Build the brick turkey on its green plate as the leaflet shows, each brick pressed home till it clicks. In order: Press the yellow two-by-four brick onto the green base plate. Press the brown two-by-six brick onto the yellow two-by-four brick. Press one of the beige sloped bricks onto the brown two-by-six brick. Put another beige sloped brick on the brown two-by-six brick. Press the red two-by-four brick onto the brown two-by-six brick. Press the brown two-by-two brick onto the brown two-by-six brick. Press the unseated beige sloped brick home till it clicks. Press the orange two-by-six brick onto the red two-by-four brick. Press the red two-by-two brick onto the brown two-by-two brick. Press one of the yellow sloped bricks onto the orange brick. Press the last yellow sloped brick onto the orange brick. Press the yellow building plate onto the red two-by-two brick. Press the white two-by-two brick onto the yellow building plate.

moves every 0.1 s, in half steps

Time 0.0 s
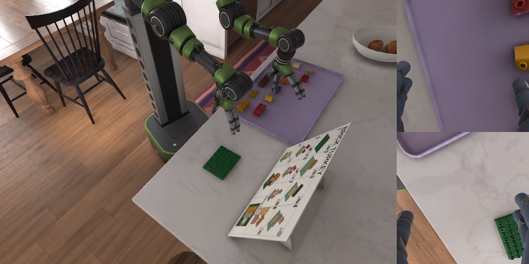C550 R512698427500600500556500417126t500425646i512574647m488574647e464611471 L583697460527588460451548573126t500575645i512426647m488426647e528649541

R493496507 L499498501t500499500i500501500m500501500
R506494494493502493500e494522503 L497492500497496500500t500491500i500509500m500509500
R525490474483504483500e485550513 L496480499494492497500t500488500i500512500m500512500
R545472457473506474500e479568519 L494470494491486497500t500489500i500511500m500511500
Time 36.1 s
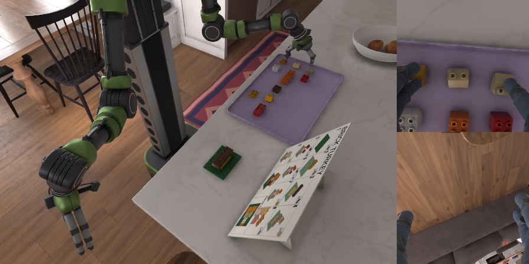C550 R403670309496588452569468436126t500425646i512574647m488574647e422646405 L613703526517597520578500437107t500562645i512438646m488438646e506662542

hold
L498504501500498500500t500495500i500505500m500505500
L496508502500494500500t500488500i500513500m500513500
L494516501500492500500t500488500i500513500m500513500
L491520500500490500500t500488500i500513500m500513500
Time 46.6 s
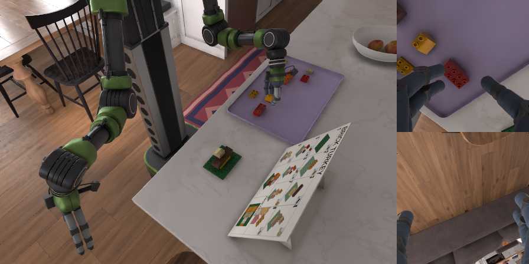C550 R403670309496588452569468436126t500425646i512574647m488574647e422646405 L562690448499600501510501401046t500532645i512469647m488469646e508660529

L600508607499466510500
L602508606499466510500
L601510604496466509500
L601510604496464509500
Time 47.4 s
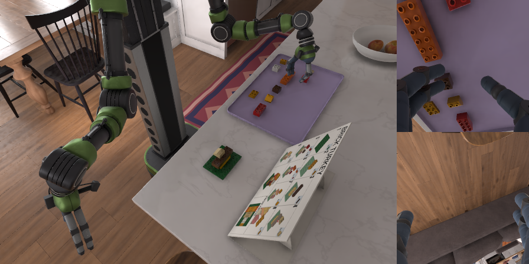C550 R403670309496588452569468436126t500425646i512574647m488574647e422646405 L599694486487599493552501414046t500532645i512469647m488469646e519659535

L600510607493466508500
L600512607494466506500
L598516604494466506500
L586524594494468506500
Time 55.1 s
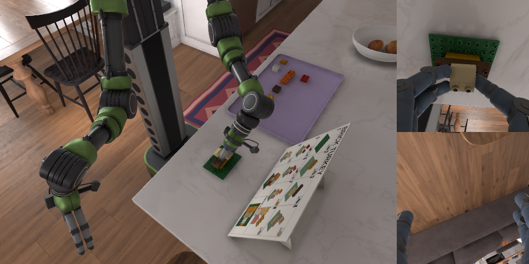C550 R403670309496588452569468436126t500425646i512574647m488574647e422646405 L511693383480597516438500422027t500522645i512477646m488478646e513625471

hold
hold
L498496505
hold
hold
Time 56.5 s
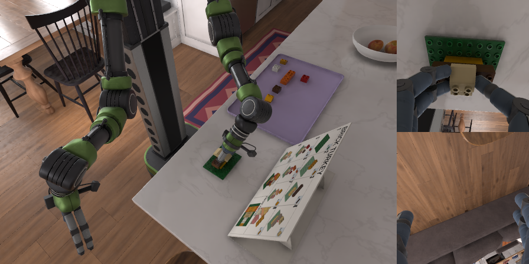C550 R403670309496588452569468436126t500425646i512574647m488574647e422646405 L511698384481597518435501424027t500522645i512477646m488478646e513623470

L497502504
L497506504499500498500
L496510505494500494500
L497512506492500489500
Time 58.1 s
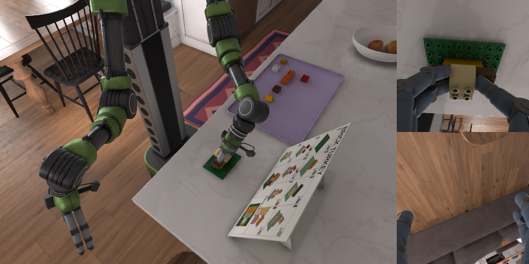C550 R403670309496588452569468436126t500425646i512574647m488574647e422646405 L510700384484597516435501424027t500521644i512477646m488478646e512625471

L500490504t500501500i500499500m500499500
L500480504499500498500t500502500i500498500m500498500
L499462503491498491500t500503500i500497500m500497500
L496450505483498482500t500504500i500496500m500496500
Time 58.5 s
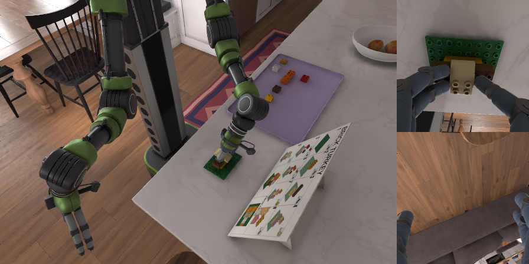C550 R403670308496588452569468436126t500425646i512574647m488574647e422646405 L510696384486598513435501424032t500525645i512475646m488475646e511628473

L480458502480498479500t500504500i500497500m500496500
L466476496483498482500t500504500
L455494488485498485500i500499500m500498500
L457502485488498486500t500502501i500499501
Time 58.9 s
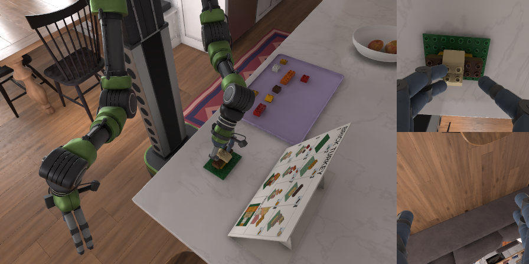C550 R403670309496588452569468436126t500425646i512574647m488574647e422646405 L505692382497600503436500423040t500529645i512472646m488472646e506636480

L469508490491498491500
L485512497
L496520502
L500524504
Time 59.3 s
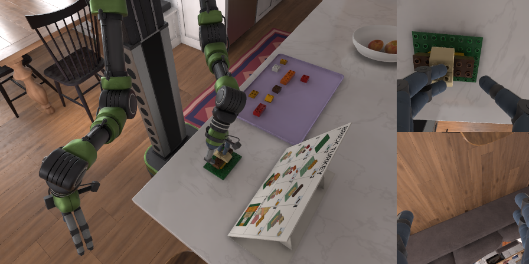C550 R403670308496588452569468436126t500425646i512574647m488574647e422646405 L503695381500600500437500423041t500530646i512472647m488472646e503637481

L500524504
L498522505i500499500
L497522504500500500500
L499518503m500499501
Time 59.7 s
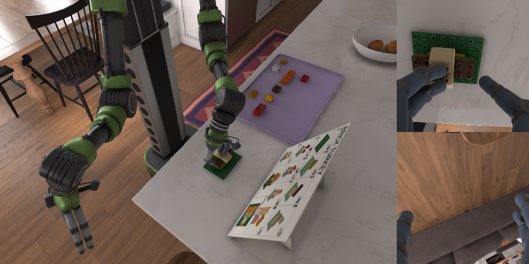C550 R403670309496588452569468436126t500425646i512574647m488574647e423646405 L502696381501600500437500422042t500530646i512471645m488471646e503637480

L499506503i500500502m500499501
L500494504
L500480504i500500503
L500472504
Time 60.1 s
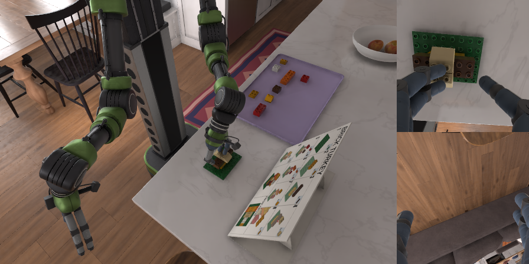C550 R403670308496588452569468436126t500425646i512574647m488574647e423646405 L502695381500600501437501422043t500530646i512470647m488470647e503637481

L500474504i500501501
Li500501499
hold
hold
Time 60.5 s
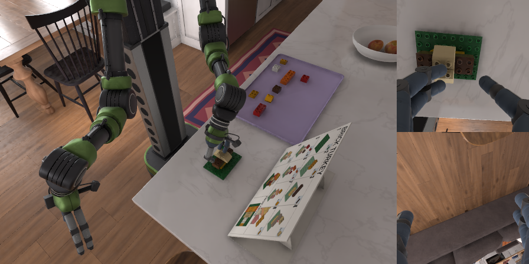C550 R403670309496588452569468436126t500425646i512574647m488574647e422646405 L502692381500600500437500422042t500530646i512471647m488470647e503638481

L501498502
hold
hold
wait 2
L499498503
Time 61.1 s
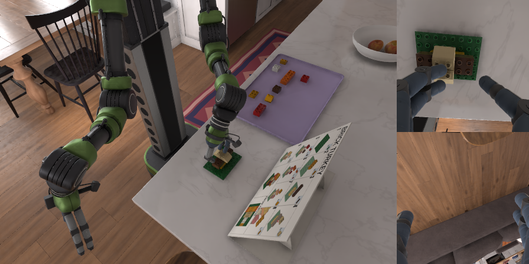C550 R403670309496588452569468436126t500425646i512574647m488574647e422646405 L503692381500600500437500422042t500530646i512471647m488470647e503638481

hold
hold
hold
L499488503t500504500i500496500m500497500
L503476505t500513500i500488500m500488500
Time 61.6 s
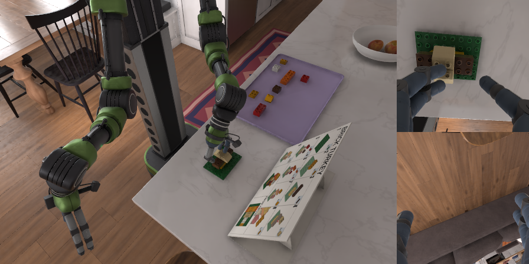C550 R403670308496588452569468436126t500425646i512574647m488574647e422646405 L503691381500600500437500422045t500532646i512469647m488469647e503637481

L513460520t500518500i500482500m500483500
L528452542
L549458573
L566472599
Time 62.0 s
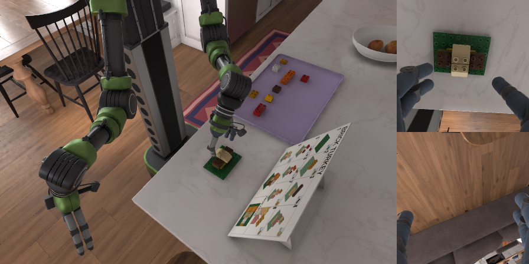C550 R403670308496588452569468436126t500425646i512574647m488574647e422646405 L508684388500600500437500422077t500548646i512454647m488454647e505641485

L577488615i500499500
L582498619
L583506621
L582512619
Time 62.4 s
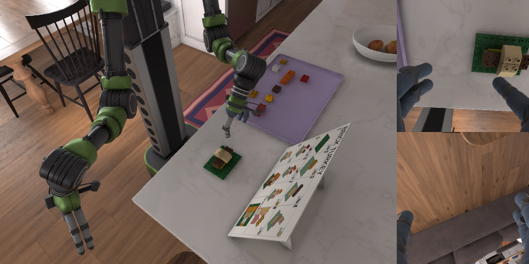C550 R403670309496588452569468436126t500425646i512574647m488574647e422646405 L522684408500600499437499422078t500548646i512453647m488453647e508650500

L582520619
L581526618
L581532618
L580534616
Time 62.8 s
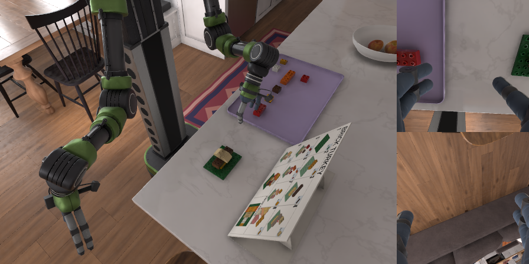C550 R403670309496588452569468436126t500425646i512574647m488574647e422646405 L536688428500600499437499422078t500548646i512453647m488453647e510656514

L579538614
L575542612502498499500
L567548600
L554550582
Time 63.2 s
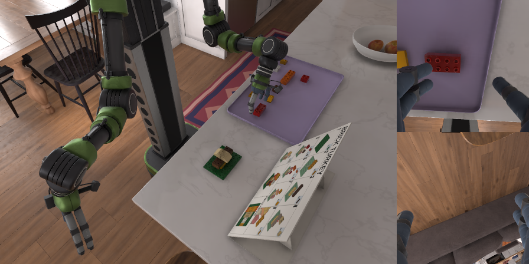C550 R403670309496588452569468436126t500425646i512574647m488574647e422646405 L549696446500600500438500422078t500548646i512453647m488453647e509659526

L537548555
L519542531
L507528512
hold
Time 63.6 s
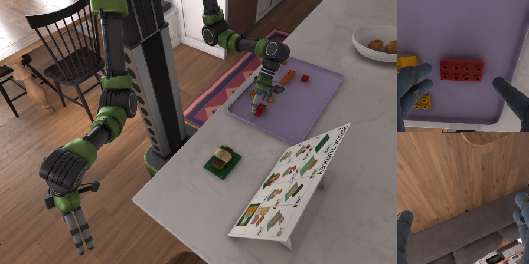C550 R403670309496588452569468436126t500425646i512574647m488574647e422646405 L552703451500600500437500422078t500548646i512453647m488453647e508660530

hold
hold
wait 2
L502516504500496500500
L503530505500492500500
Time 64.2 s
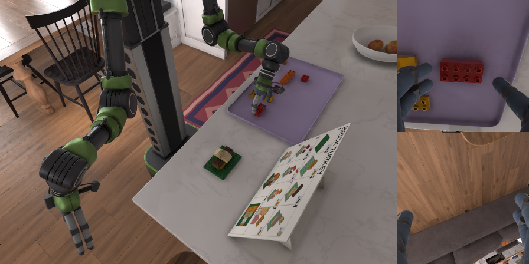C550 R403670309496588452569468436126t500425646i512574647m488574647e422646405 L553704451500600500438500421078t500548646i512453647m488453647e508660530

L503536505
L502528504
hold
L499508503
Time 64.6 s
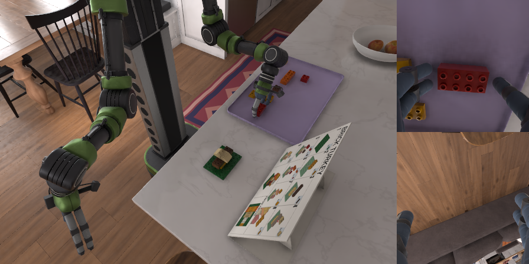C550 R403670309496588452569468436126t500425646i512574647m488574647e422646405 L553709451500600500440500420078t500548646i512453647m488453647e507661530

hold
L499500503
hold
Lt500496500i500504500m500504500
Lt500488500i500512500m500512500
hold
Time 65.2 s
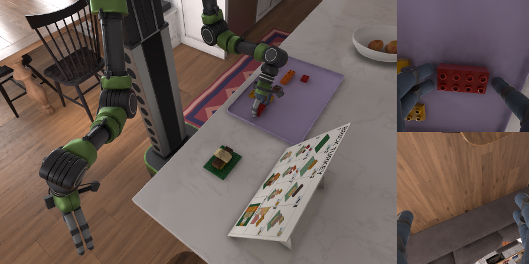C550 R403670309496588452569468436126t500425646i512574647m488574647e422646405 L553709451500600500440500420070t500544646i512457647m488457647e507661530

Lt500488500i500512500m500512500
Lt500499500i500501500m500501500
Lt500488498i500508499m500508499
Lt500477494i500516496m500517496
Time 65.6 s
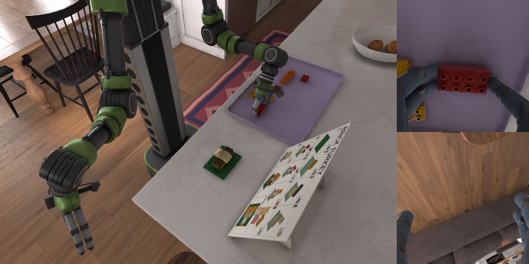C550 R403670309496588452569468436126t500425646i512574647m488574647e422646405 L553709451500600500440500420059t500538646i512462647m488462647e507661530

Lt500469490i500523494m500523494
L499498503t500471491m500523494
L499488503t500470491i500526494m500526494
L499478503498502501500t500471492
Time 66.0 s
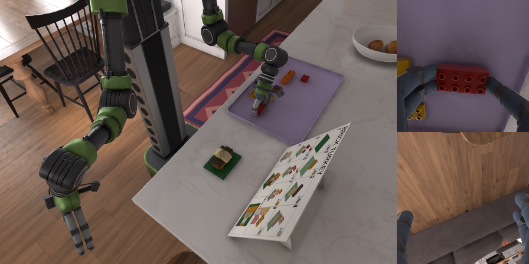C550 R403670309496588452569468436126t500425646i512574647m488574647e422646405 L553708451500600500440500420057t500536645i512462646m488462647e507661530

L498468501497518499500
L496464497495538496500
L490462490490560490500
L483464482482574485500
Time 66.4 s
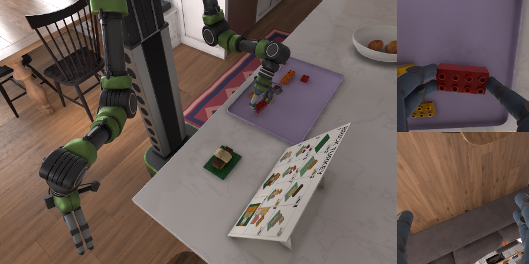C550 R403670309496588452569468436126t500425646i512574647m488574647e422646405 L552702450503600496423500436057t500536645i512462646m488462647e508660529

L479470478477580479500
L476476477474580473500
L475480475473580467500
L474482473472578465500
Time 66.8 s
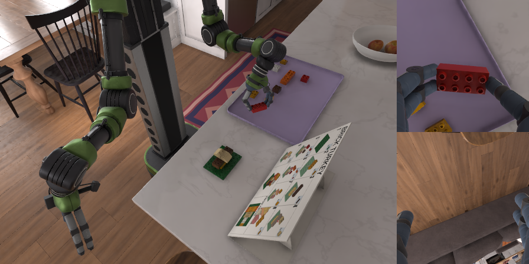C550 R403670309496588452569468436126t500425646i512574647m488574647e422646405 L548698445514596477403508478057t500536645i512462646m488462647e507660529

L476484472473576460500
L473486472474574457500
L473488472477574453500
L474488469480574452500
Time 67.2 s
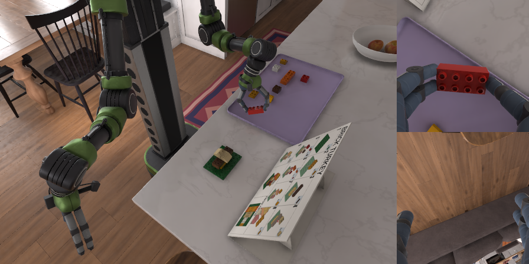C550 R403670309496588452569468436126t500425646i512574647m488574647e422646405 L545696439521588458405529514057t500536645i512462646m488462647e504661532

L474488469486574450500
L473488467493574449500
L472488465499572448500
L471490464503572448500
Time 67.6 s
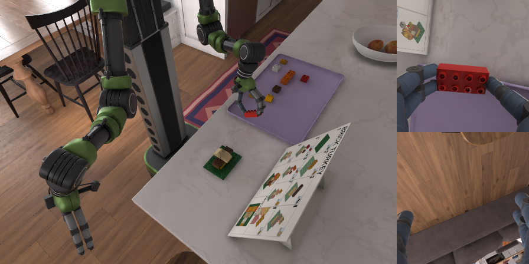C550 R403670309496588452569468436126t500425646i512574647m488574647e422646405 L540694432524577441437558551057t500536645i512462646m488462647e501661532

L472488461508572448500
L473490463512572448500
L471488464515572448500
L471490464518572449500
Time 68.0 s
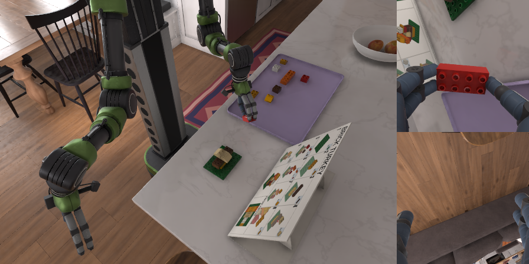C550 R403670308496588452569468436126t500425646i512574647m488574647e422646405 L535692425521575437485566573057t500536645i512462646m488462647e501661528

L472488461520572450500
L472488461526572452500
L472488461532572455500
L473488463538570461500
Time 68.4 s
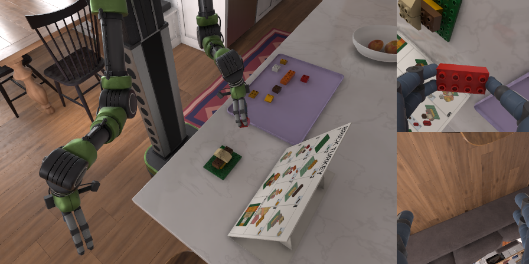C550 R403670309496588452569468436126t500425646i512574647m488574647e422646405 L530691418516579441535551578057t500536645i512462646m488462647e500659521

L474488462543570465500
L475486463545570470500
L475488463546574475500
L475488463543576479500
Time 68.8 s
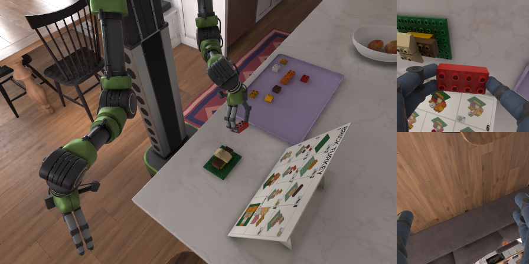C550 R403670308496588452569468436126t500425646i512574647m488574647e422646405 L525689411509591458573522564057t500536645i512462646m488462647e499655509

L474488462539578479500
L474488462534580479500
L473490463529582482500
L473492463527584483500
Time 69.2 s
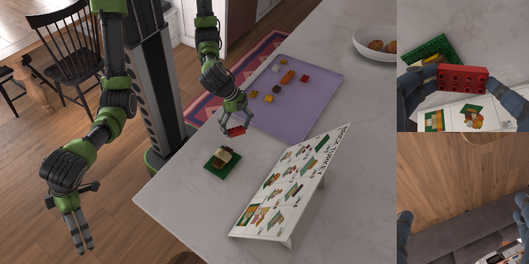C550 R403670308496588452569468436126t500425646i512574647m488574647e422646405 L521688405504597475597502525057t500536645i512462646m488462647e497651500

L473494463525586487500
L473494463526586488500
L474498462526586493500
L474500462527584494500
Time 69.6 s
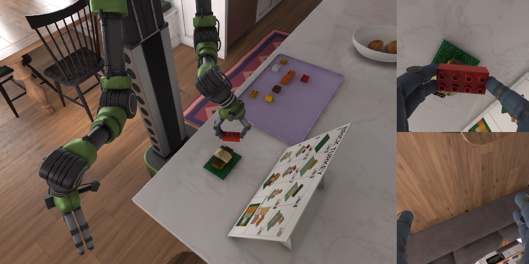C550 R403670309496588452569468436126t500425646i512574647m488574647e422646405 L516687398501599489597496474057t500536645i512462646m488462647e496648495

L477506467523576496500
L482512476518566499500
L488518486510550501500
L494524497503532501500
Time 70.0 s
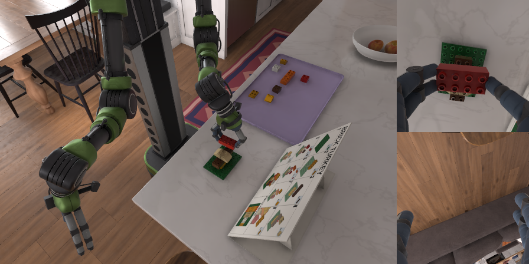C550 R403670308496588452569468436126t500425646i512574647m488574647e422646405 L513690393500600500580500440057t500536645i512462646m488462647e497645490

L498518501500516500500
hold
hold
L499498503
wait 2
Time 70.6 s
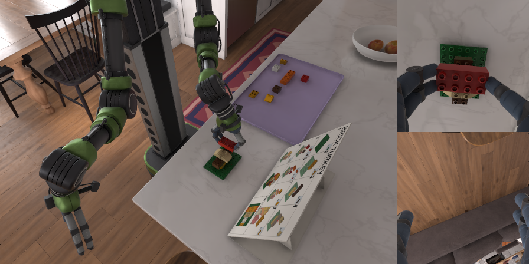C550 R403670308496588452569468436126t500425646i512574647m488574647e422646405 L513692393500600500578500437057t500536645i512462646m488462647e497646491

hold
hold
L498498505
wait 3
L502514499502500504500
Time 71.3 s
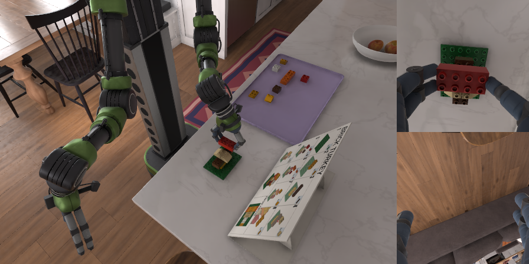C550 R403670309496588452569468436126t500425646i512574647m488574647e422646405 L513692394500600500578500437057t500536645i512462646m488462647e497646491

L504528498503500505500
L504532498
L503524501
L499512503
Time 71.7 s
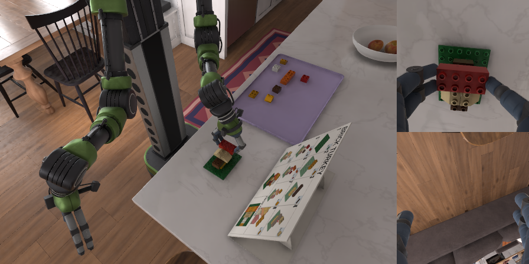C550 R403670308496588452569468436126t500425646i512574647m488574647e422646405 L513696393498600501578503437057t500536645i512462646m488462647e497645490

L499504503
hold
hold
hold
L499502503
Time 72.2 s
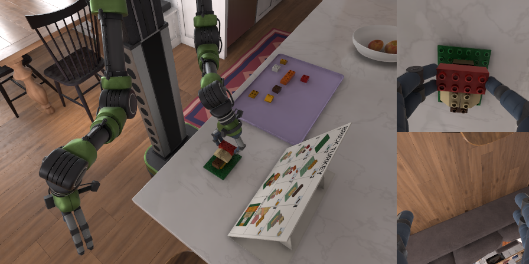C550 R403670309496588452569468436126t500425646i512574647m488574647e422646405 L513697393498600501578502437057t500536645i512462646m488462647e497645490

L499506503
L499512503
L499518503
L499518503
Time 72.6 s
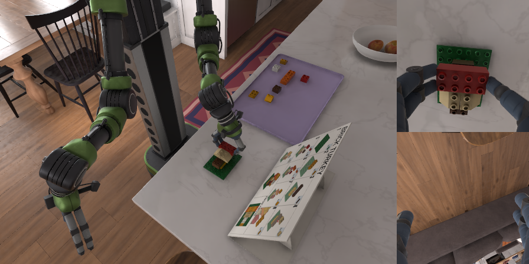C550 R403670309496588452569468436126t500425646i512574647m488574647e422646405 L513699393498600501578502437057t500536645i512462646m488462646e497645490

L499520503
hold
hold
L499506503
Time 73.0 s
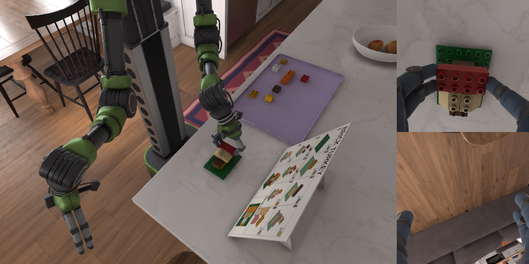C550 R403670309496588452569468436126t500425646i512574647m488574647e423646405 L513699393498600501578502437057t500536645i512462646m488462646e497645490

L499500503
L499498503
hold
hold
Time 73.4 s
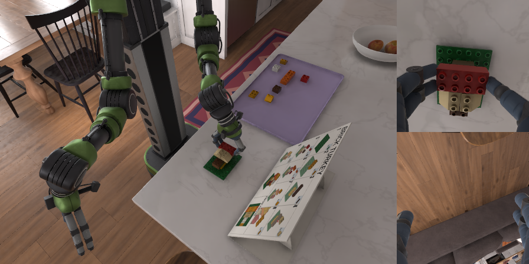C550 R403670308496588452569468436126t500425646i512574647m488574647e423646405 L513699392498600501578502437057t500536645i512462646m488462647e497645490

hold
L500498504t500485498i500514498m500514498
L500496504t500499500i500500501m500500501
L500490504t500501500i500498500m500498500
L499480503t500502500i500497500m500497500
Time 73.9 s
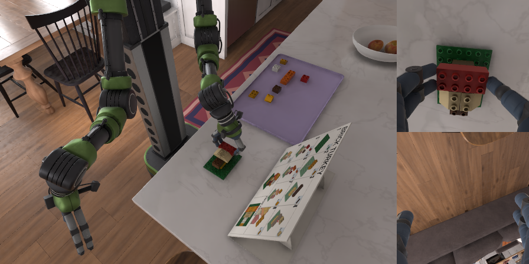C550 R403670308496588452569468436126t500425646i512574647m488574647e422646405 L513699393498600501578502437062t500538645i512460647m488460647e497645490

L501466502t500503500i500497500m500497500
L503452505t500507500i500494500m500494500
L511446519500490500500i500496500m500496500
L522446536500478500500t500505500
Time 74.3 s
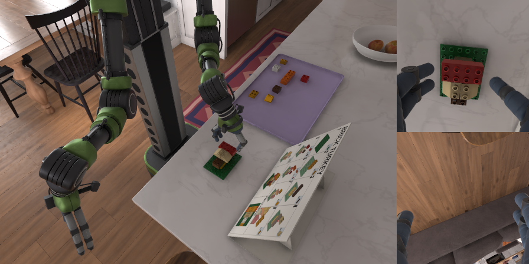C550 R403670308496588452569468436126t500425646i512574647m488574647e422646405 L514691394498600501579502439072t500544645i512455647m488455647e497645490

L542456564500466500500
L561470585502458499500
L572484602502454499500
L575494607502452499500
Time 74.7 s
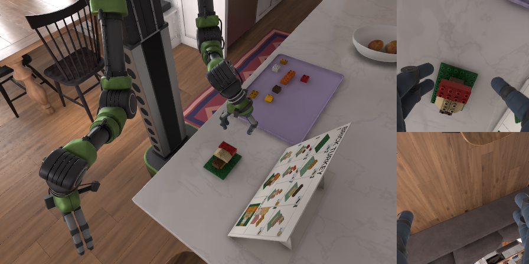C550 R403670309496588452569468436126t500425646i512574647m488574647e422646405 L524686408498600500592502460074t500546645i512455647m488455647e500650497

L576500609500452500500
L575504607500450500500
L575508607502450499500
L575510607502452499500
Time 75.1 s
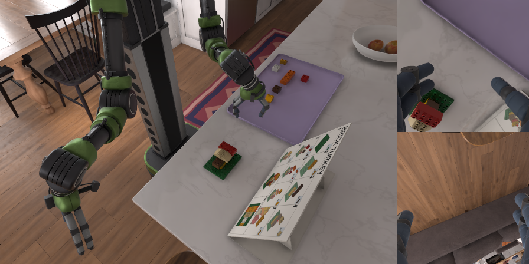C550 R403670309496588452569468436126t500425646i512574647m488574647e422646405 L537687426498600500599502489074t500546645i512455647m488455647e503655508

L575512607502452499500
L575514607501452497500
L575516607502452499500
L575516607502452499500
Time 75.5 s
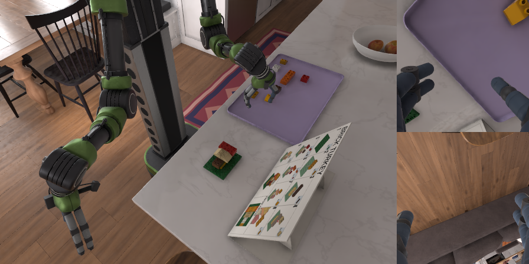C550 R403670309496588452569468436126t500425646i512574647m488574647e422646405 L550690444498600499598502517074t500546645i512455647m488455647e505658518

L575516607502452499500
L573518608502452499500
L574518605501452497500
L574518605502452499500
